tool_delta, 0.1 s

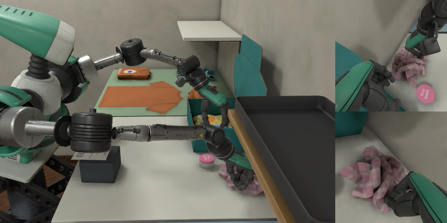R 217 598 822, 0 100 1, 96 0 27, 0, tips 13 48 122, 21 47 124, 6 50 126, -13 47 122, -28 48 110. L 163 471 982, 4 100 0, -88 3 48, 36, tips 14 -21 124, 21 -72 125, 4 -72 125, -12 -73 121, -28 -74 109. Base. Camera 1418, 0 40 92, 100 0 0

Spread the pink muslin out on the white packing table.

R493498487500500500500t507531481i497480488m498488493r500500500l500500500 L505487514498502494501t500500500i500500500m500500500r500500500l500500500 B500500500
